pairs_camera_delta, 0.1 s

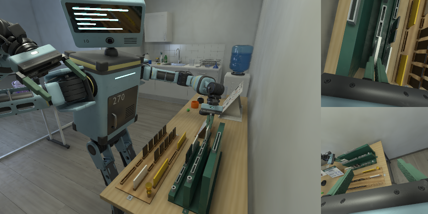R -268 -63 451, 75 66 8, -42 57 -70, 110. L 268 107 882, -16 99 5, -89 -16 42, 5. Base. Camera 632, -1 -92 -38

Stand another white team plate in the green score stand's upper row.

R: position x=+0 y=+0 z=+0 | L: position x=+0 y=+2 z=+1 grip=-5 | base forward=+0 left=+0 turn_left=+0.0
